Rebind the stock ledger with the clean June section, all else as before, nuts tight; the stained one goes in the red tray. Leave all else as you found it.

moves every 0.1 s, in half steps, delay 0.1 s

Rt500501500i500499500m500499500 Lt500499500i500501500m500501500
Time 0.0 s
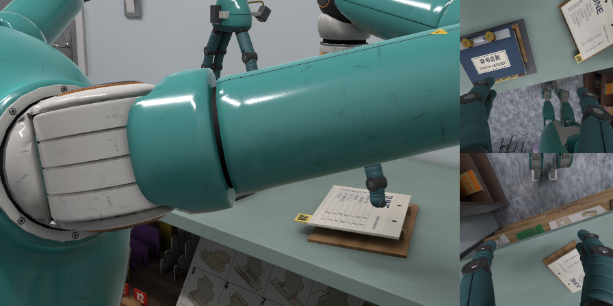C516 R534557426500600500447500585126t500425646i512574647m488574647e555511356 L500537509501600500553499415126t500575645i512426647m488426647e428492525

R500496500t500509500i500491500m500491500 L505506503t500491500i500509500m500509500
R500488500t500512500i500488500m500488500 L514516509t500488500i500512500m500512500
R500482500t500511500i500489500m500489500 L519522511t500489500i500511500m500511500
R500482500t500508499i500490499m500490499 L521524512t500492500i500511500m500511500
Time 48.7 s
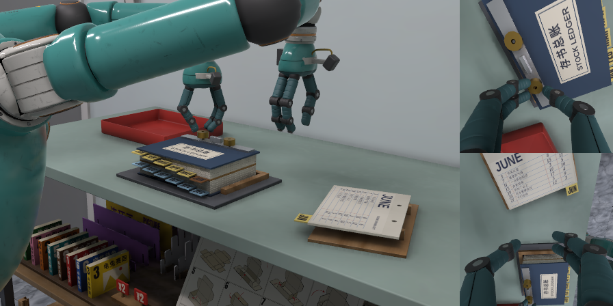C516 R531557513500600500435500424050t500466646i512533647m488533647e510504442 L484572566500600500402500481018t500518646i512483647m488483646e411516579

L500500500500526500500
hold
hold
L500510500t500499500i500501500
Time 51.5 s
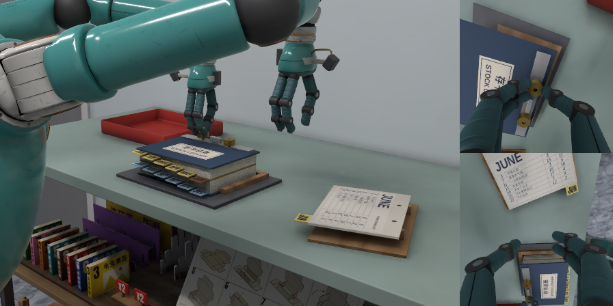C516 R531557513500600500435500424050t500466646i512533647m488533647e510504442 L485573566500600500525500597015t500516645i512485646m488484646e411508576

L497506501500382500500
L497506501500382500500
L497506501500382500500
L498506499502382501500
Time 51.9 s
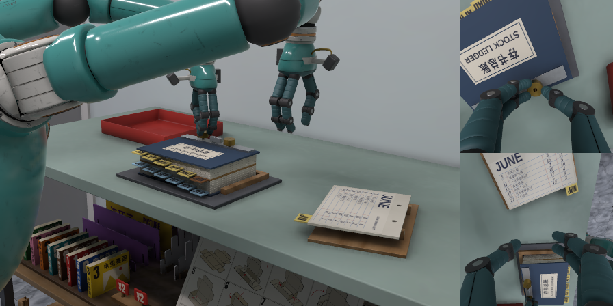C516 R531557513500600500435500424050t500466646i512533647m488533647e510504442 L484573566500600500443501582015t500516645i512485646m488484646e410506575

L500506500502390501500e500482487
L500506500500430500500
hold
hold
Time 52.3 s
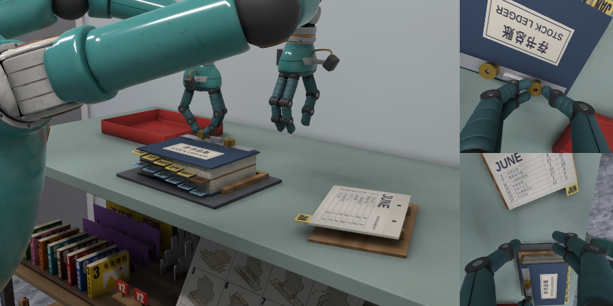C516 R531557513500600500435500424050t500466646i512533647m488533647e510504442 L484573566500600500406500534015t500516645i512485646m488484646e411503574

hold
L497494501t500494499i500505499m500505499
L497486501500508500500t500498500i500502500m500502500
L499486502500546500500t500501500i500499500m500499500
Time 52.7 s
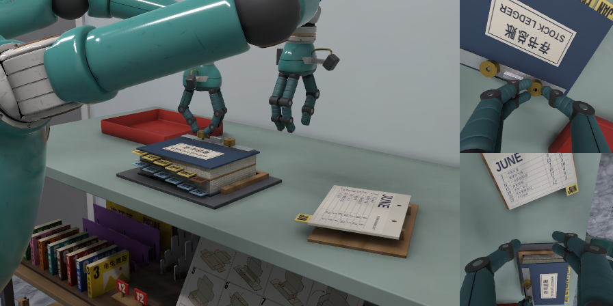C516 R531557513500600500435500424050t500466646i512533647m488533647e510504442 L484572566500600500406500534012t500514644i512485646m488485645e410502574

L499494502500586500500t500506500i500496500m500496500
L501500503500606500500t500507500i500494500m500494500
L502502501499612502500t500510500i500490500m500491500
L502502501499612502500t500508501m500492501
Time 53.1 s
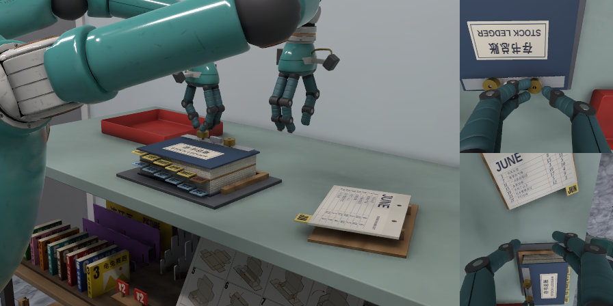C516 R531557513500600500435500424050t500466646i512533647m488533647e510504442 L484571566500600500444500583021t500519644i512482646m488481645e410505575

L503500499500612500500t500506501
L502500501500612500500
L500500500500612500500
L501502498500612500500i500499500m500499500
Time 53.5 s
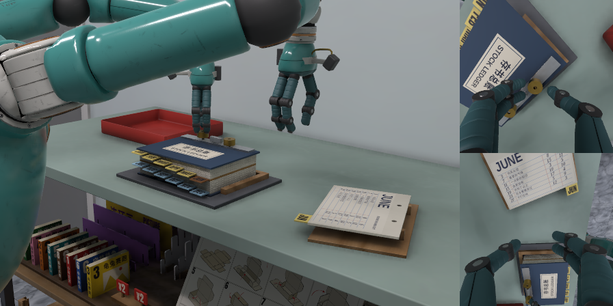C516 R531557513500600500435500424050t500466646i512533647m488533647e510504442 L484571566500600500523500597034t500527645i512475646m488475646e410508577

L503502499500612500500
L503500499499612502500
L501500498499612502500
L501500498500612500500
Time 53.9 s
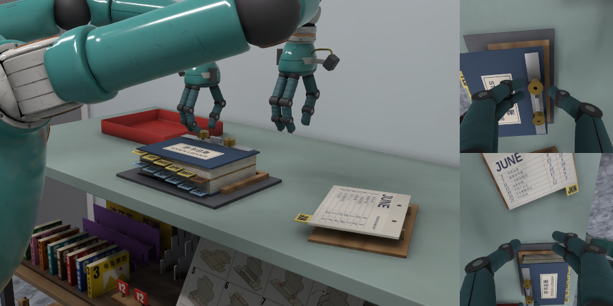C516 R531557513500600500435500424050t500466646i512533647m488533647e510504442 L485571566500600500587500550035t500527645i512474646m488474646e411510577

L499500497500604500500
L501500498500566500500
hold
L500502500500504500500
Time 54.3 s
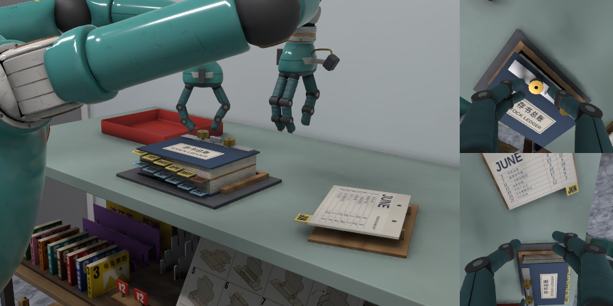C516 R531557513500600500435500424050t500466646i512533647m488533647e510504442 L485571565500600500600500492035t500527645i512474646m488474646e411512577

hold
hold
hold
L500508500t500498500i500501500m500501500
L500514500t500494498i500504499m500504499
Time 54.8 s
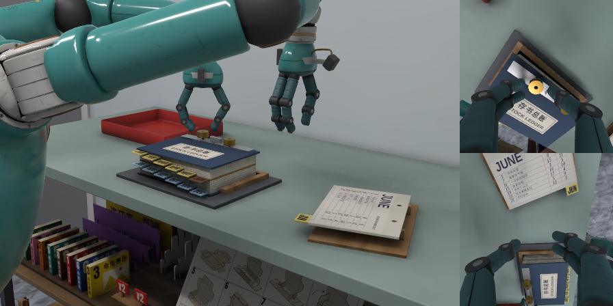C516 R531557513500600500435500424050t500466646i512533647m488533647e510504442 L485572565500600500600500492035t500526645i512474646m488474646e411512578

L502518501t500498500i500501500m500501500
L502516501t500494498i500505499m500505499
L500510500t500500501i500500501m500500501
Lt500495499i500504499m500504499
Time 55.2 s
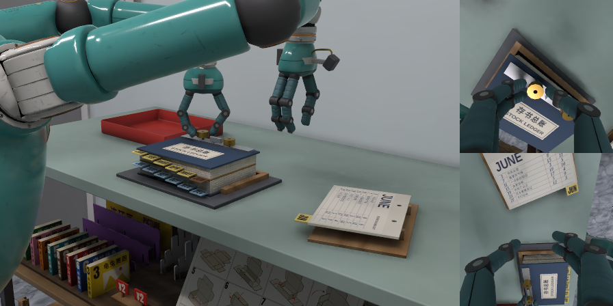C516 R531557513500600500435500424050t500466646i512533647m488533647e510504442 L485575566500600500600500492026t500521644i512478646m488478646e411514578

Lt500503502i500499501m500499501
Lt500503501
Lt500502501i500502501m500503501
Li500505500m500505500
Lm500506500
Li500505500m500506500
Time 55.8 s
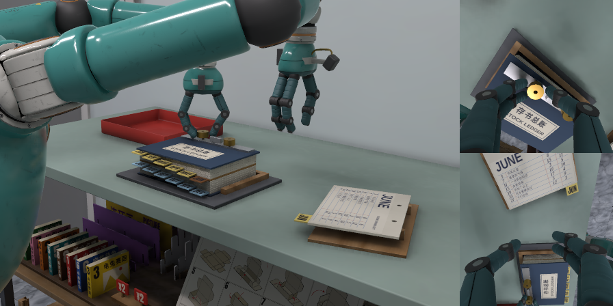C516 R531557513500600500435500424050t500466646i512533647m488533647e510504442 L485575566500600500600500492025t500523646i512480647m488481647e411514578

Li500505500m500505500
Li500505500m500506500
Lt500499500i500501500m500502500
Lt500495499i500503499m500504499
Lt500492497i500505497m500506497
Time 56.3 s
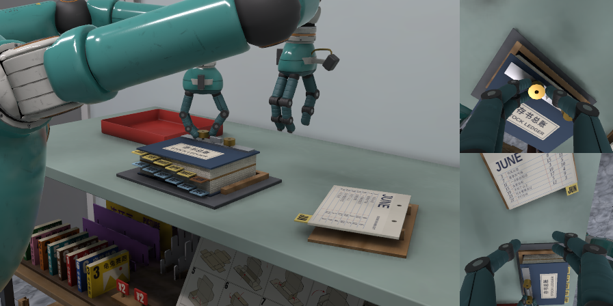C516 R531557513500600500435500424050t500466646i512533647m488533647e510504442 L485575566500600500600500492021t500523646i512484647m488485648e411514578

Lt500489496i500508497m500509496
L503500499500492500500i500508497
L502500501500450500500t500490497i500509497m500510496
L502500501500406500500e502486492
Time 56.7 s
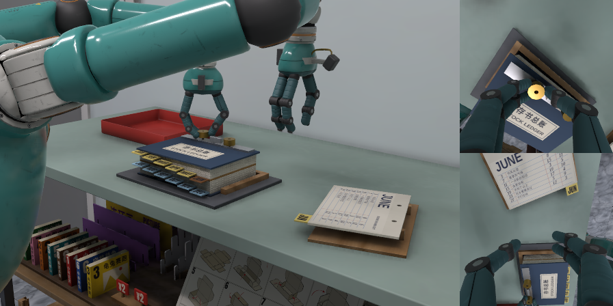C516 R531557513500600500435500424050t500466646i512533647m488533647e510504442 L485575565500600500600500498018t500520645i512485646m488485647e411513578

L501500503501384498500
L501498503503380499500
L500502504500380500500
L501500503500388500500
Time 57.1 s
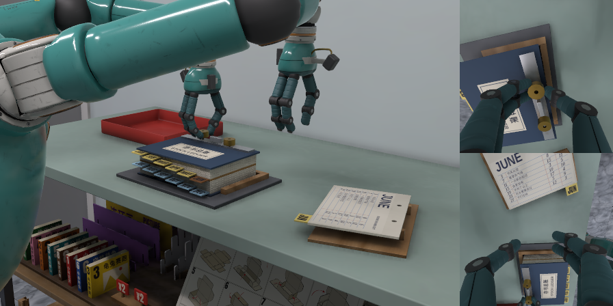C516 R531557513500600500435500424050t500466646i512533647m488533647e510504442 L485575566500600500569500573018t500520645i512485646m488485647e411511576

L498500504501428498500
hold
L501500503500496500500
L501500503
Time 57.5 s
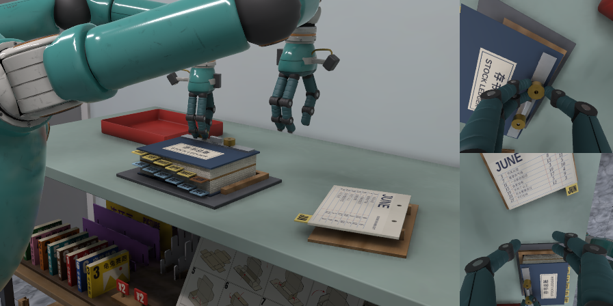C516 R531557513500600500435500424050t500466646i512533647m488533647e510504442 L485575566500600500532500595018t500520645i512485646m488485647e411510576

hold
hold
L500494504
L500490504
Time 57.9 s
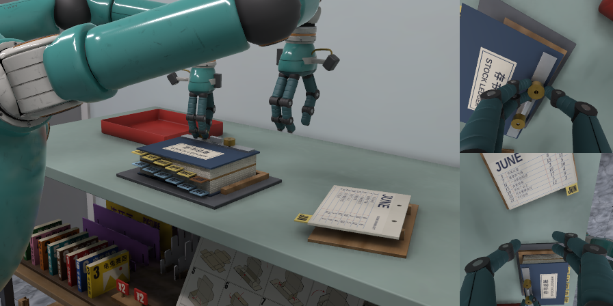C516 R531557513500600500435500424050t500466646i512533647m488533647e510504442 L485575566500600499532500595018t500520645i512485646m488485647e411510576

L501488503
L499488502
hold
hold
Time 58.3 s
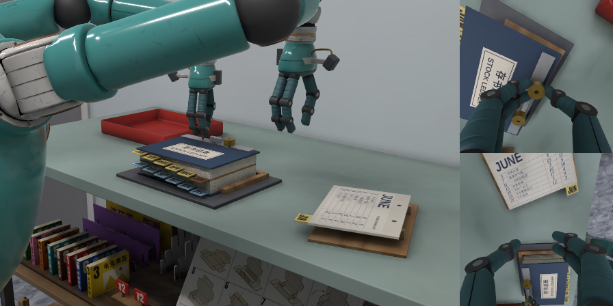C516 R531557513500600500435500424050t500466646i512533647m488533647e510504442 L485573566500600500532500595018t500520645i512485646m488486647e411508576

hold
hold
R489502513500504500500 L500480500
R480502528500508500500 L494462504500502500500
R472504540500510500500 L477458515500510500500
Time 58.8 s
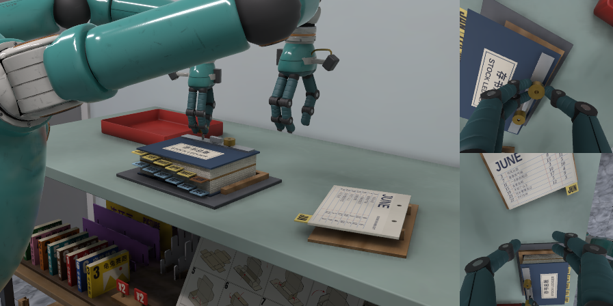C516 R529558515500600500433500425050t500466646i512533647m488533647e510504444 L485570566500600500532500595018t500520645i512485646m488486646e410506576

R466504546500512500500 L453470528500518500500
R463506549500514500500 L424486547500530500500
R463504549500514500500 L401500561499540502500
R464506547500512500500 L386510569499544502500
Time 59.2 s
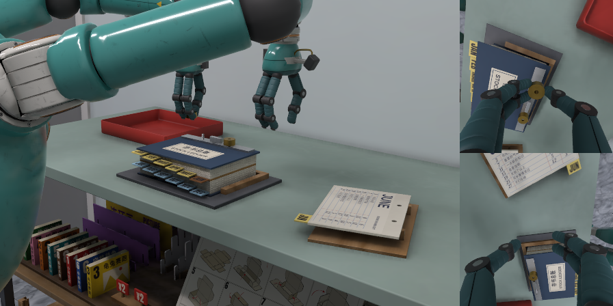C516 R522559524500600500427500432050t500466646i512533647m488533647e511504452 L472565573500600500548500588018t500520645i512485646m488486646e396502590

R464506547500512500500 L383512570499546502500
R465506545500514500500 L381512571499548502500e383498566
R464504547501514498500 L381512571499548502500e382500551
R464504547501512498500 L381512571499546502500e380504541
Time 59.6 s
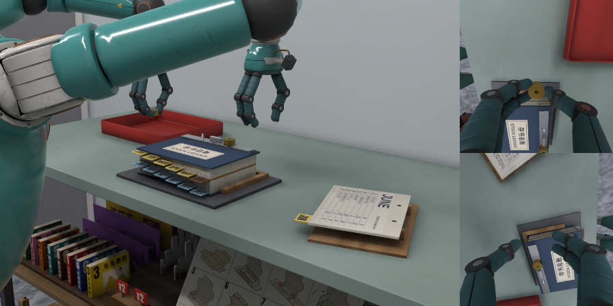C516 R515560534500600500420500439050t500466646i512533647m488533647e510504461 L447567588500600500575500566018t500520645i512485646m488486646e370501604

R464506547500512500500 L383518570499544502500
R466506548502514501500 L396530563499538502500m500509497
R464506547502514501500 L415550552499530502500
R465508545500512500500e488496548 L440568537499518502500
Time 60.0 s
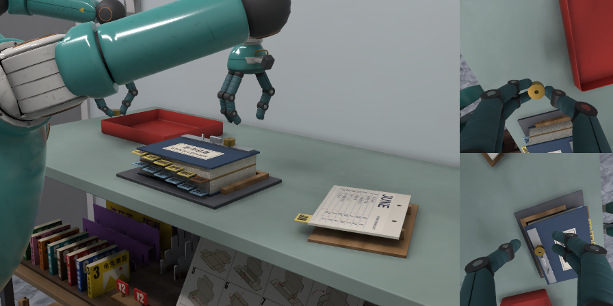C516 R507561544500600500415500448050t500466646i512533647m488533647e509504471 L424573602500600500591500541018t500520645i512485646m488486647e348506609

R468512542500512500500e488496543 L459580525500508500500
R478520532500508500500 L472580515
R487524518500506500500 L479570512
R495518506 L488552507
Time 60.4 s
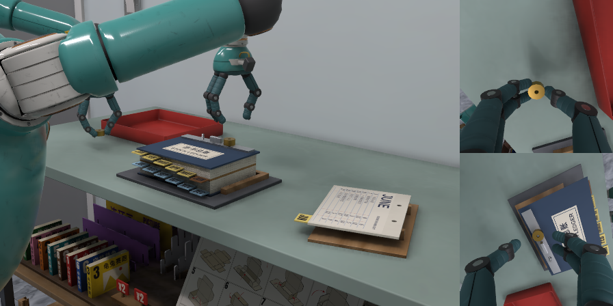C516 R501564552500600500411500454050t500466646i512533647m488533647e507504478 L415589608500600500593500536018t500520645i512485646m488486647e343512611

L495532502
R500500500 L500516500
hold
hold
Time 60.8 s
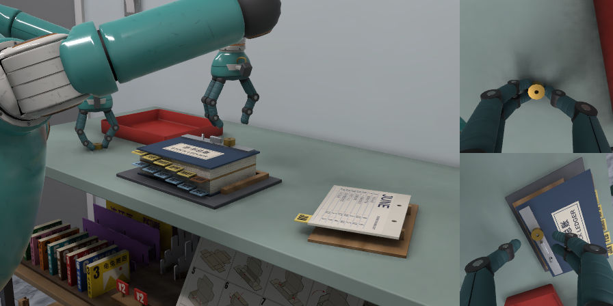C516 R500566553500600500411500455050t500466646i512533647m488533647e507504479 L414595608500600500593500536018t500520645i512485646m488486646e342514611

hold
R500512500t500505500i500492500m500492500 Lt500495499i500504499m500504499
R499524502i500490500m500490500 L500502500t500501500i500501500m500501500
R499536502t500505500i500495500m500495500 Lt500502500i500498500m500498500
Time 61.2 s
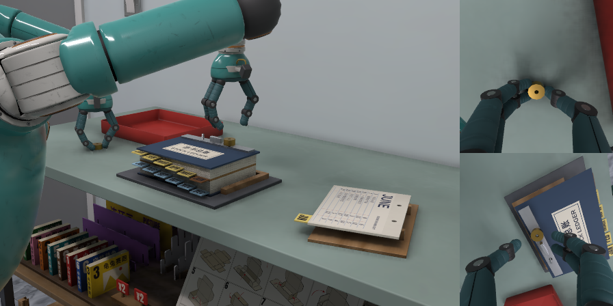C516 R500568553500600500411500455041t500469646i512528647m488528647e507506479 L414595608500600500593500536019t500521645i512485647m488485647e342514611

R500540504t500505500i500495500m500495500 L500500500t500503500i500497500m500497500
R501538503t500505500 L500498500t500503500i500496500m500496500
R500526500t500507498i500494499m500494499 L500494500t500508500i500489500m500488500
R500514500t500502500i500499500m500499500 L500478500t500517500i500483500m500481500
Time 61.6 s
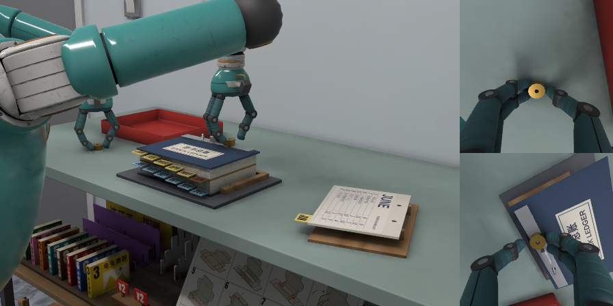C516 R500576553500600500411500455030t500475645i512523647m488523647e508509480 L414594608500600500593500536028t500525645i512480647m488480647e342514611

L500460500t500522500i500477500m500476500
Rt500499501 L500442504500496500500t500525500i500474500m500474500e494470495
L497432514500488500500t500520500i500477500m500478500
L493432532500474500500t500511500
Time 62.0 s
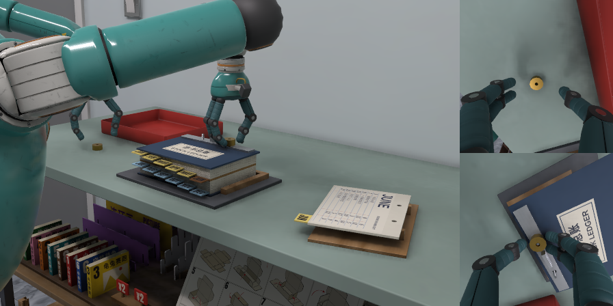C516 R500576553500600500411500455030t500476646i512522647m488522647e508510480 L414583610500600500592500539084t500552646i512452647m488452647e340509610

L489438550500462500500
L485448562499454502500
L486454565499450502500
L488466552502458501500
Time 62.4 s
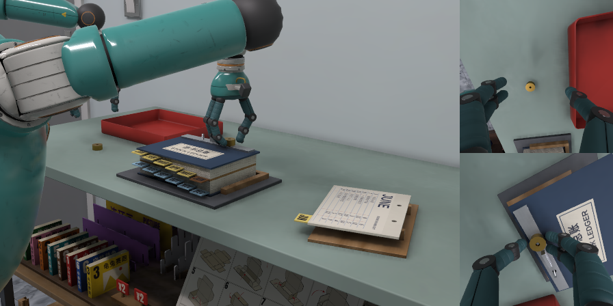C516 R500576553500600500411500455030t500476646i512523647m488523647e508509480 L411571622500600499575501566094t500556646i512445647m488445647e338506609

L492476534502472501500
L496488518500486500500
L499496506
hold
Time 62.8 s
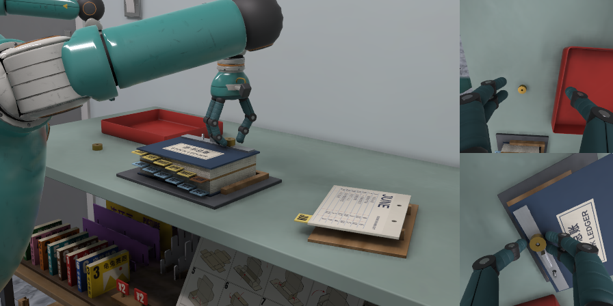C516 R500576553500600500411500455030t500476646i512523647m488523647e508509480 L410568626500600499565500576094t500556646i512445647m488445647e337505608

L500500500502500501500
hold
hold
Rt500504500i500496500m500496500
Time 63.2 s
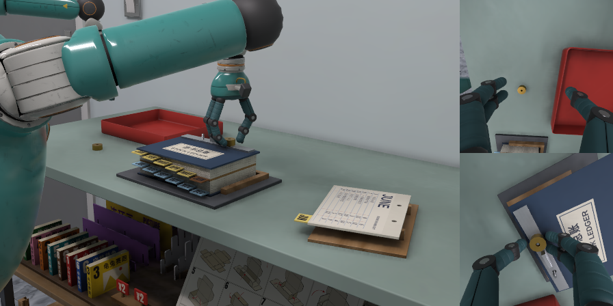C516 R500576553500600500411500455030t500476646i512523647m488523647e508509480 L410568626500600500565500576094t500556646i512445647m488445647e338505608

Rt500505500i500495500m500495500
Rt500505500i500495500m500495500
Rt500505500i500495500m500495500
Rt500505500i500495500m500499500
Rt500501500i500499500m500499500
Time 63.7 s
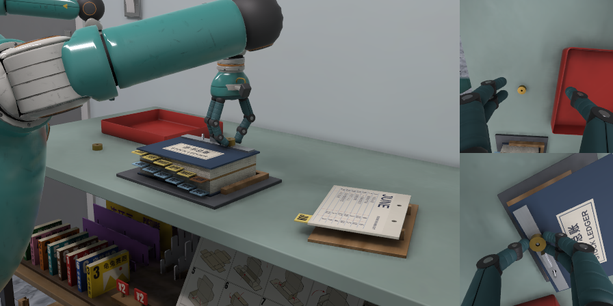C516 R500576553500600500411500455019t500482646i512517647m488518647e508509480 L410568626500600500565500576094t500556646i512445647m488445647e338505608

Rt500512495i500490496m500489496
Rt500524488i500481492m500480492
R500500500500494500500t500524488i500481492m500480492
R500500500500464500500i500481492
R498500499500430500500
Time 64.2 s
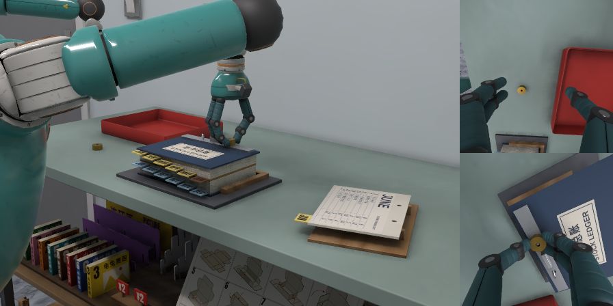C516 R500576553500600500416500446015t500484645i512516646m488516646e508510480 L410568626500600500565500576094t500556646i512445647m488445647e338505608

R498500499500414500500t500526486i500479491m500479491e501502498
R498500499500410500500t500529484i500477490m500477490
R497500501500408500500t500532481i500475488m500474488
R497500501500408500500
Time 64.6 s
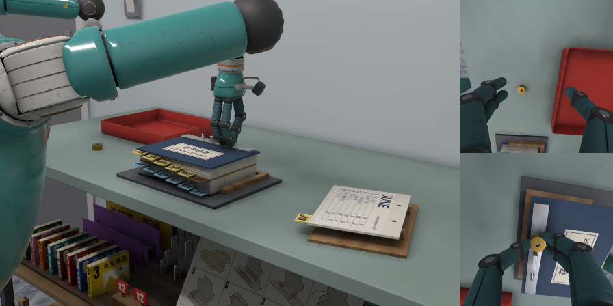C516 R500576554500600500466500406014t500484645i512515646m488516646e508511480 L410568626500600500565500576094t500556646i512445647m488445647e338505608

R498500499500408500500
R498500499500416500500
R498500499500446500500
hold
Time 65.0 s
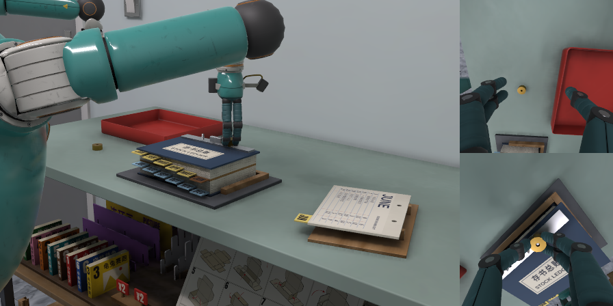C516 R499576554500600500521500402014t500484645i512515646m488516646e509513480 L410568626500600500565500576094t500556646i512445647m488445647e338505608

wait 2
R501496498t500517493i500487495m500487495
R501492498t500499500i500499500m500499500
R500482500t500499500i500501500m500501500
R500472500500508500500t500498500i500503500m500503500e496480500
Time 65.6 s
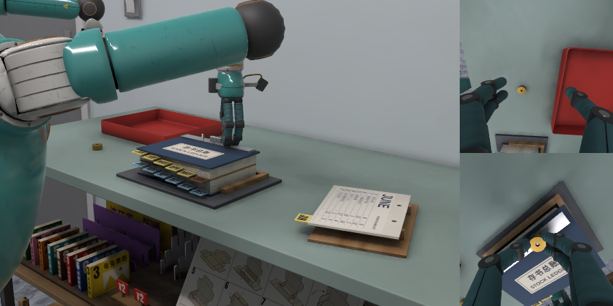C516 R499576553500600500522500402017t500482645i512516647m488517647e509513480 L410568626500600500565500576094t500556646i512445647m488445647e338505608

R502476501500548500500t500498499i500503499m500503499e495478502
R503492499500590500500t500497500i500505500m500504500 L500502500
R503502499500610500500t500497500
R502498501500614500500t500497500
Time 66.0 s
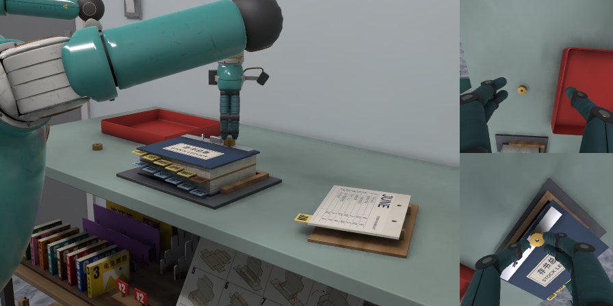C516 R500572553500600500479500402023t500480645i512520646m488520646e508509479 L410568626500600500565500576094t500556646i512445647m488445647e338505608

R501502498500616500500
R501500498500616500500m500501500e496486498
R501500498500616500500
R501500498500616500500
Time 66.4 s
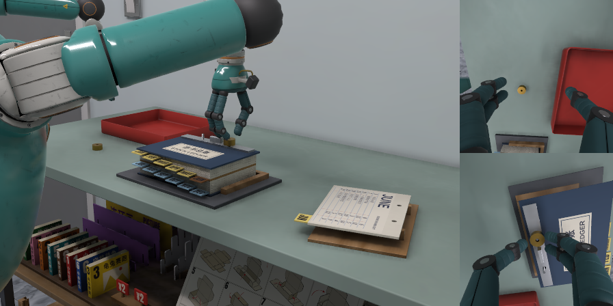C516 R500572553500600500413500451027t500477645i512521646m488521647e507507479 L410568626500600500565500576094t500556646i512445647m488445647e338504608

R501504498500616500500
R501498498500608500500
R501498498500568500500
R500500500500526500500
